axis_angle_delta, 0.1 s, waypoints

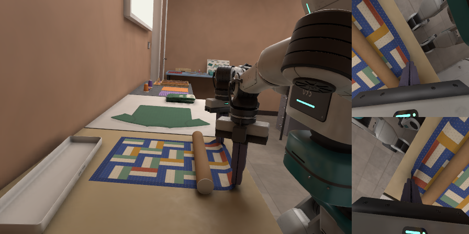R 324 -252 28, -4 0 -100, 92 40 -4, 2. L 324 61 27, -3 0 -100, -91 41 3, 2. Base. Camera 497 669 353, 1 -97 -26, -100 -3 6

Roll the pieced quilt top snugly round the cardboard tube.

right position: 4.3 -0.1 5.0; rotation: -0.08 0.44 -0.89 15.5; gripper: 0.0
left position: 4.4 0.0 5.0; rotation: 0.09 0.45 0.89 15.2; gripper: 0.0
base: 0.0 0.0 0.0
